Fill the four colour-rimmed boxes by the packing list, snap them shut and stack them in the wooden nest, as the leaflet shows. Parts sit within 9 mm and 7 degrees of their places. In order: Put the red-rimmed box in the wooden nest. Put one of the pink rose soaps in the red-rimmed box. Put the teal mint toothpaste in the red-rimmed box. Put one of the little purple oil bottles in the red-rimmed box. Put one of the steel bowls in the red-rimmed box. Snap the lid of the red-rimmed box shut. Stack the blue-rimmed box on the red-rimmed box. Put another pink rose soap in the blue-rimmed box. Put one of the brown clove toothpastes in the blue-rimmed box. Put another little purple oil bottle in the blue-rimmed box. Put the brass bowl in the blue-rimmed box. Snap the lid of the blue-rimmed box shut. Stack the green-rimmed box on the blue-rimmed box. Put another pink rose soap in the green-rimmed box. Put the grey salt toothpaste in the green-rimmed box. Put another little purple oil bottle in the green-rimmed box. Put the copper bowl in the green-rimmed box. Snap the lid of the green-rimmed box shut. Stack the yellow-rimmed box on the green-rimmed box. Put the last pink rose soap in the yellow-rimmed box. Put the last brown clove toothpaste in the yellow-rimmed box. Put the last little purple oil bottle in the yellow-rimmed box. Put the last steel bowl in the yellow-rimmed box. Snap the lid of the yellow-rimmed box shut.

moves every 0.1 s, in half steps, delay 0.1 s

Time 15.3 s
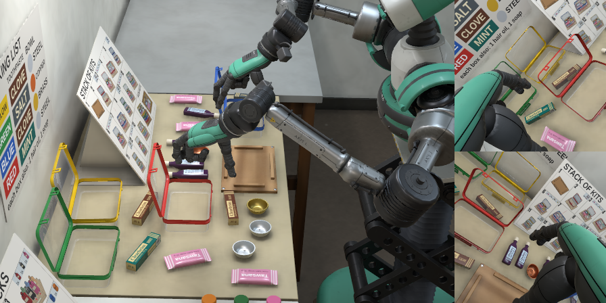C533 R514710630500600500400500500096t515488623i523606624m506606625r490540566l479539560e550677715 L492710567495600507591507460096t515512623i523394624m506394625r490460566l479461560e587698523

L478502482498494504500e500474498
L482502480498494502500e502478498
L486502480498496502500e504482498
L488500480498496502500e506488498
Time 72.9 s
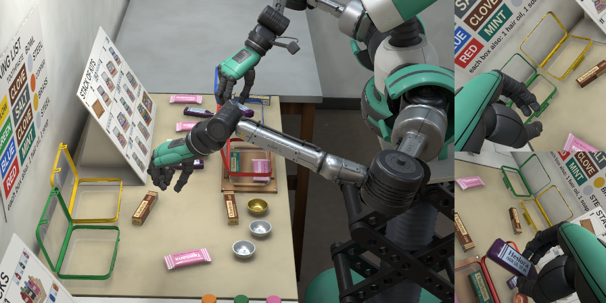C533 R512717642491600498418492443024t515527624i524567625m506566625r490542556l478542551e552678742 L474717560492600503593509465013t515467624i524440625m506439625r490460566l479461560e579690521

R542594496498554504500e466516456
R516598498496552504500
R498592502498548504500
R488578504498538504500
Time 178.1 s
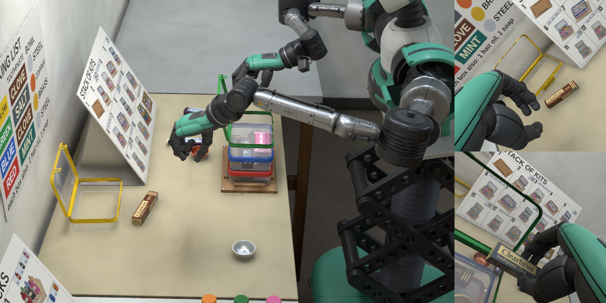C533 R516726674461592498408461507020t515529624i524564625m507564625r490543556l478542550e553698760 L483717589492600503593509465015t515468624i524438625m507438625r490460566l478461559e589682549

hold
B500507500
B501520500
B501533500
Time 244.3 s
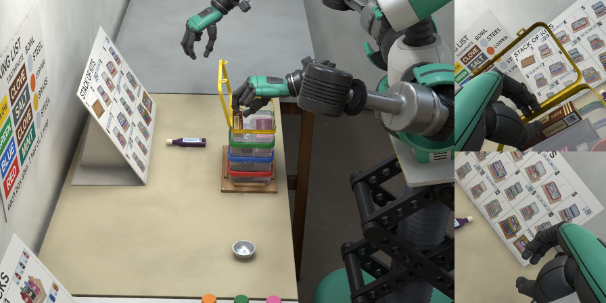C533 R483721723492600497410491457026t515526625i523567625m506567625r490540566l478539560e587687765 L514720648445583501583555499010t515466625i524441626m506440625r491460566l479461560e552666566

R494542436498454502500 L504470418504510466500
R494544436498454502500t500498500i500502500m500502500 L500490404502510462500
R494544438498454502500 L496502398502510466500
R494544440498454500500t500498500i500502500m500502500 L496506398502510474500e586540404
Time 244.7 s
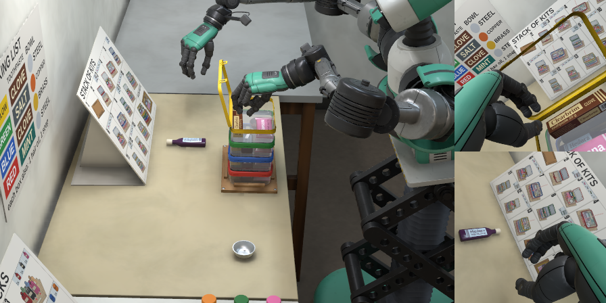C533 R482731710492599493429490431030t515524625i524569625m506569625r490540566l478539560e580691761 L515714632466594504594534493010t515466625i524441626m506441625r491460566l479461560e565665543

R496544440498454500500 L494508398502510482500e588540422
R496544438498454502500t500498500i500502500m500502500 L488506400500510488500e586540434
R494544438498454502500 L484506400500508494500
R492544440498456500500t500498500i500502500m500502500e448522446 L478508400498508500500
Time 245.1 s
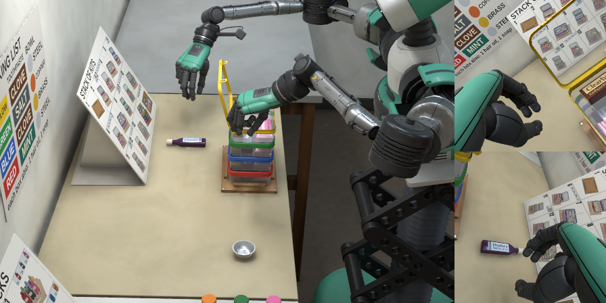C533 R481740696495599489457488411034t515522624i524572625m506571625r490540566l478539560e570695754 L514716610481598507597520486010t515466625i524441626m506441625r491460566l479461560e584674525

R494542442498458500500e450518442 L472508402496510506500
R496538446498460500500t500498500e454518440 L464506404496510510500
R496532454498466500500t500499500m500501500 L456504408496508508500
R496524466500474502500 L450502412494508500500
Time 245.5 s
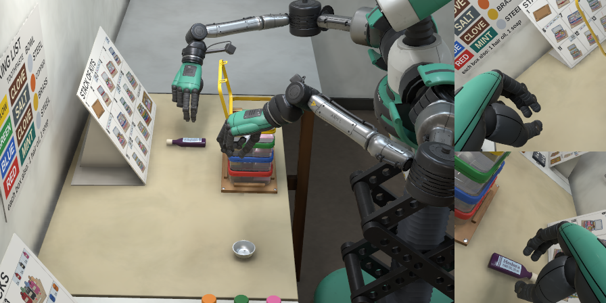C533 R480749684499599486487486402038t515521624i524573625m507573626r490540566l478539560e559700742 L508717589479598507595522479010t515466625i524441626m506441625r491460566l479461560e599683517

R498512482500486502500 L442500416494508494500
R500504496500496500500 L438500418496508490500
L440498422496508490500
L444498428494508490500
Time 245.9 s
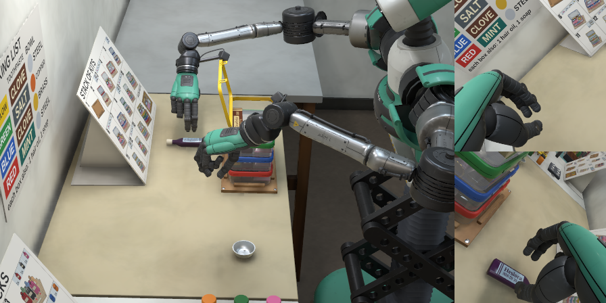C533 R480753679500599486499486401039t515520624i524574625m507574626r490540566l478539560e555702736 L496718571484599505595517472010t515466625i524441626m506441625r491460566l479461560e599684517

L454500440496506492500
L466500456496504494500
L482500476
L494498494
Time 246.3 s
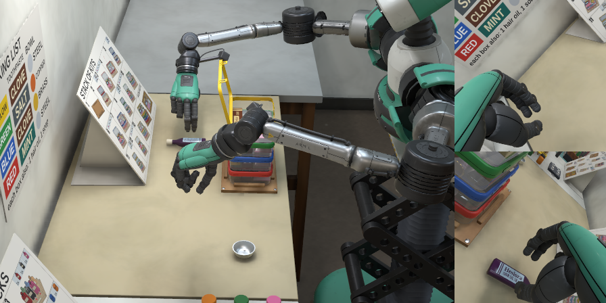C533 R480753679500599486499486401039t515520624i524574625m507574626r490540566l478539560e555702736 L486718559491600504594510467010t515466625i524441626m506441625r491460566l479461560e592682519

L500498500500500500500
hold
hold
R500520496500502500500
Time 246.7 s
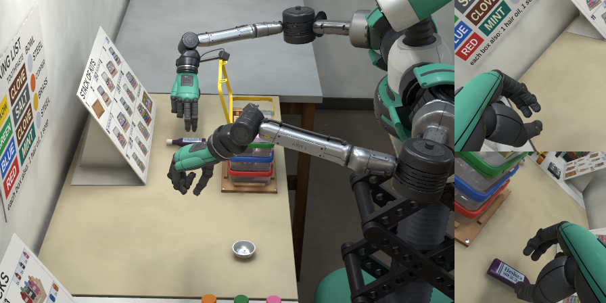C533 R480753679500599486499486401039t515520624i524574625m507574626r490540566l478539560e555702736 L485718558491600503594509467010t515466625i524441626m506441625r491460566l479461560e591682520

R500540494500504500500
R502546496
R500538498
R500532500
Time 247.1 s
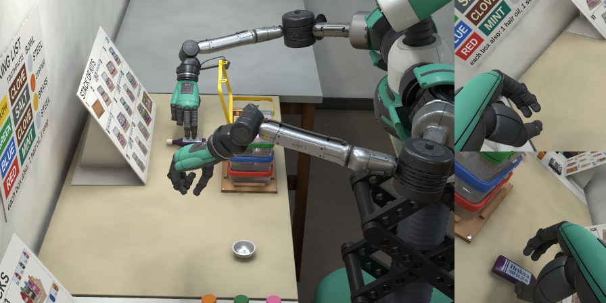C533 R480759678500599486497486401039t515520624i524574625m507574626r490540566l478539560e555705735 L485718558491600503594509467010t515466625i524441626m506441625r491460566l479461560e591682520

R500524500t500503500i500498500m500497500
R502514500t500509500i500492500m500491500
R500506500t500502500i500497501m500498500
R500502500t501507499i500497500m500497499r500500499l501500499
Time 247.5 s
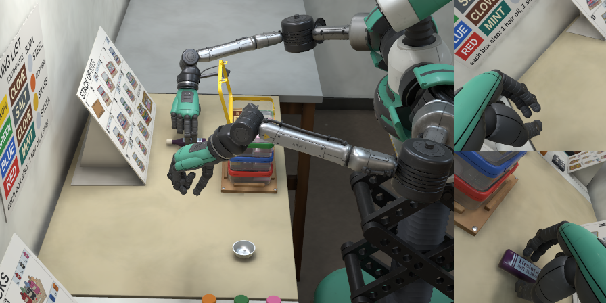C533 R480765678500599486497486401032t515523624i524571625m507570626r490540566l478539560e555708734 L485718558491600503594509467010t515466625i524441626m506441625r491460566l479461560e591682520

Rt501514496i499494498m499494497r500500497l501500497
Rt502522493i499489497m499489496
Rr500500497l501500497
R500496500m500490497r500500497
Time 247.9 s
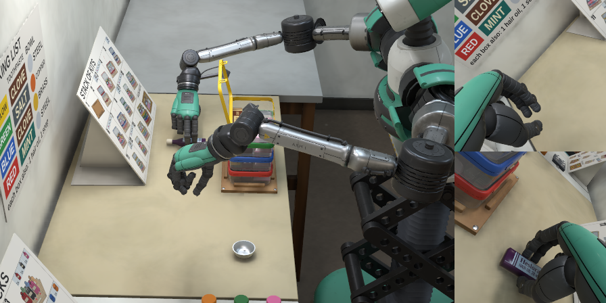C533 R480765678500599486497486401025t515528624i523568625m506568625r490540563l479539557e555708734 L485718558491600503594509467010t515466625i524441626m506441625r491460566l479461560e591682520

R500482500t501519495r500500497l500500498
R500464502500502500500r500500497l500500498e500478510
R500444504500510500500
R498426508500520498500t502519494r500501497l500501498
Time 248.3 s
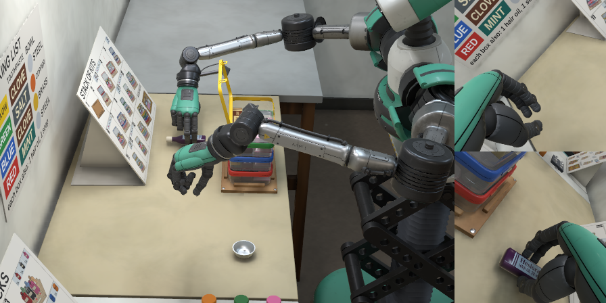C533 R480762678500599486497486401025t515528624i524568625m506568625r491540560l479539554e555706735 L485718558491600503594509467010t515466625i524441626m506441625r491460566l479461560e591682520

R496408510498532496500
R494396514498542496500e526452546
R500392514498548496500r499501499l500501499e534446550
R506392512498550496500e536446546
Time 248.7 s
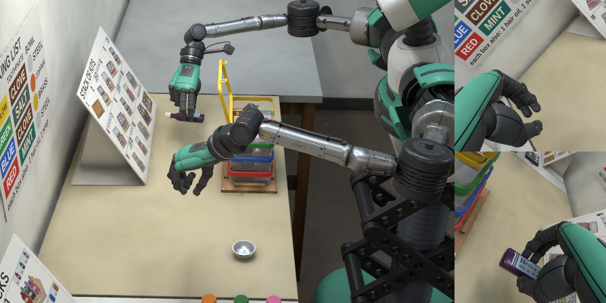C533 R479743680499599486474486404025t515528624i524567625m506568625r491541557l479540552e560697743 L485718558491600503594509467010t515466625i524441626m506441625r491460566l479461560e591682520

R514392510498550496500
R522394508498548496500r500502499l500501499
R528394502496548498500
R534396498496550496500
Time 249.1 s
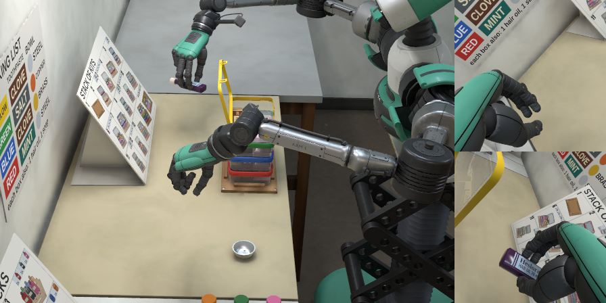C533 R481720683496599486441486420025t515528624i524567625m506568625r490542557l478541552e567686752 L485718558491600503594509467010t515466625i524441626m506441625r491460566l479461560e591682520

R538396492496550496500e530448516
R540398488496550496500e524446506
R548404480496550498500e520450502
R556416470496548498500
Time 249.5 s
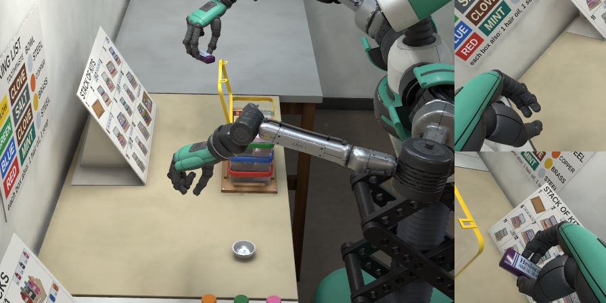C533 R489698681492599485416486447025t515528624i524567625m506568625r490543556l478542551e574676756 L485718558491600503594509467010t515466625i524441626m506441625r491460566l479461560e591682520

R568442454496548498500
R580474442496550496500
R584504436496546498500
R580526434496538498500e488462472
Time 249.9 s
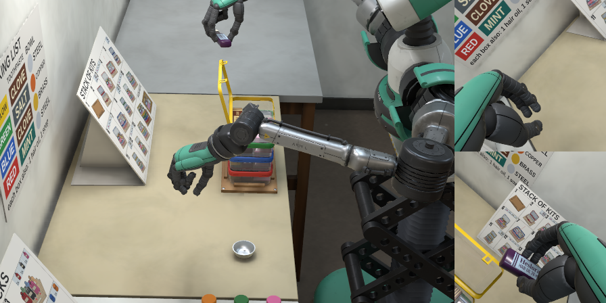C533 R503686673488598486403485481025t515528624i524567625m506568625r490543556l478542551e576667754 L485718558491600503594509467010t515466625i524441626m506441625r491460566l479461560e591682520

R572544432498524498500
R560554428
R540566426
R520576428
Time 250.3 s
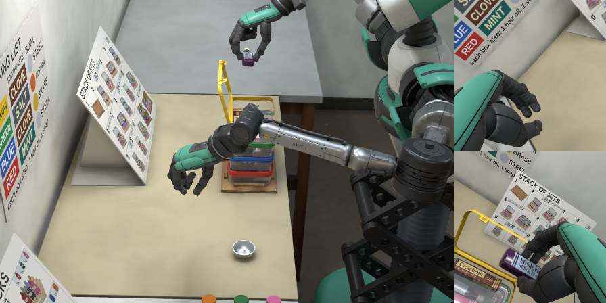C533 R520695656485598487401485500025t515528624i524567625m506568625r490543556l478542551e569661745 L485718558491600503594509467010t515466625i524441626m506441625r491460566l479461560e591682520

R506578434e452504444
R498574440500500500500e456504444 Le502494500
R494562452e462510450
R496544464e474506462
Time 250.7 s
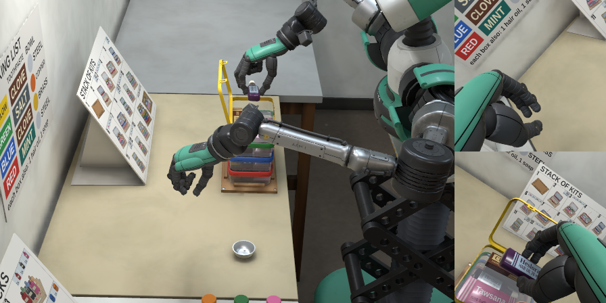C533 R521710644486598487401486500025t515528624i524567625m506568625r490543556l478542551e562661736 L485718558492600503594509467010t515466625i524441626m506441625r491460566l479461560e591682520

R498526482e486506480 L502500502
R500506494
hold
hold
